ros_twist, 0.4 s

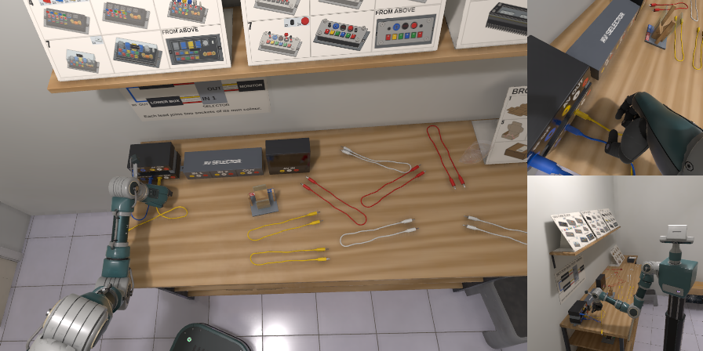R 284 -579 70, 48 -5 -88, -83 -35 -43, 11, tips 17 29 106, 17 66 108, 6 43 74, -10 40 66, -21 39 60. Base. Camera -384 -316 1276, 24 -35 -91, -92 -37 -10

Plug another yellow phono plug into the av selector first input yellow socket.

twist: {linear: {x: -0.108, y: 0.093, z: 0.052}, angular: {x: -0.01, y: -0.02, z: 0.49}}
gripper: {position: 0.043}
thumb: {thumb_x: -0.007, thumb_y: -0.050, thumb_z: 0.039}
index: {index_x: -0.007, index_y: 0.055, index_z: 0.043}
middle: {middle_x: 0.000, middle_y: 0.000, middle_z: 0.000}
ring: {ring_x: 0.000, ring_y: 0.000, ring_z: 0.000}
little: {little_x: 0.000, little_y: 0.000, little_z: 0.000}
cmd_vel: {linear: {x: 0.000, y: 0.000}, angular: {z: 0.000}}
